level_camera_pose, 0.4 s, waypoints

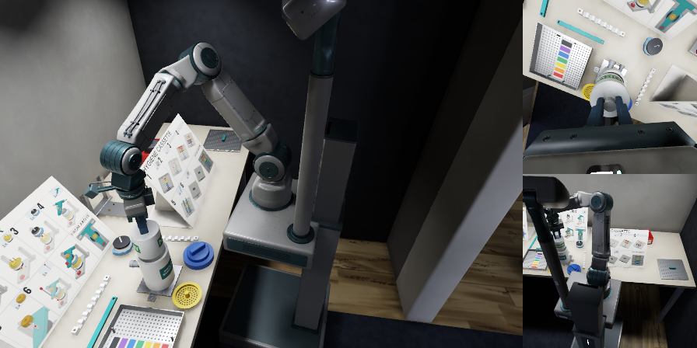R -315 624 581, 0 100 0, -38 0 92, 21. Base. Camera 879, 1 61 80, 100 -1 0
R421656395500600500462500592021 B500500500

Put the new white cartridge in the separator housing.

R421673396500600500462500593000
